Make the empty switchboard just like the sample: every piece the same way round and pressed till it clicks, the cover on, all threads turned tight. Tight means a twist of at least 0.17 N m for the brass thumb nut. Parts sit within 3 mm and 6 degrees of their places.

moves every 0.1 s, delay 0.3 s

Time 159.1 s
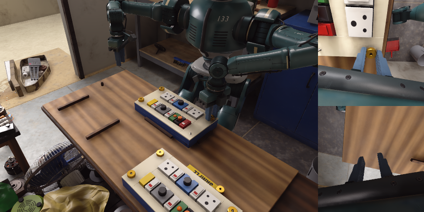C538 R453635511500600500467500405031e444590584 L547652429500600500590500543023e617574410

L500503499500558499500e499500500
L499503499500558499500
L499503499500558499500
L499503499500558499500e499502499
L499503499500558499500
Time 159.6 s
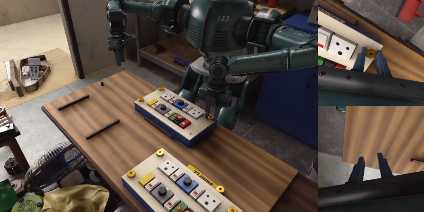C538 R453636511500600500467500405031e444589584 L547652429500600500580500439023e618575410

L499503500500558499500
L499503500500558499500e500501499
L499503500500558500500
L499503500500558500500
L499503500500558499500e500501499
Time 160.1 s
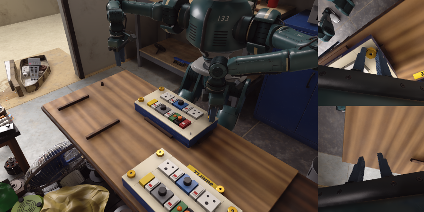C538 R453635511500600500467500405031e444589584 L547652429500600500483500401023e617577409

L499503500500557499500
L500503500501558500500
L500503500501558500500e502502500
L500503500500558499500
L500503500500558499500
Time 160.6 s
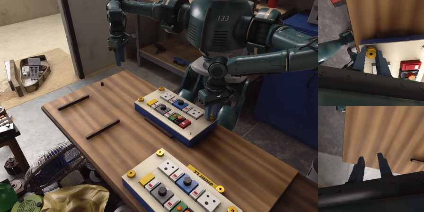C538 R453635511500600500467500405031e444589584 L547652429500600499405500470023e617577409

L500503500501558499500e499500500
L500503500501558499500
L500503500500554499500
L500503500500534499500
hold
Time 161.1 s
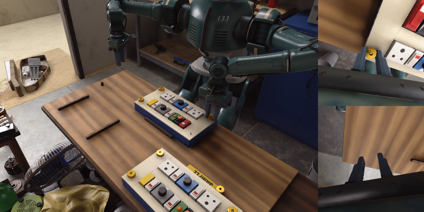C538 R453635511500600500467500406031e444589584 L547652429499600500429499571023e618577409

hold
hold
L500503500500501499510
L500503500500501499508
L500503500499500500500
hold
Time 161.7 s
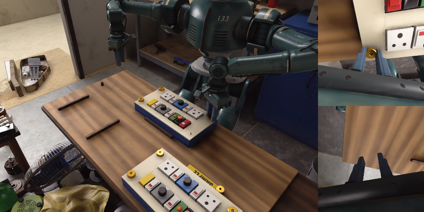C538 R453635511500600500467500406031e444589584 L547652429500600501463499593023e618578409

L500496500500500500500
L500490500
L500485495500494500508
L500482487500485500500
L499484477500472500500e504490503
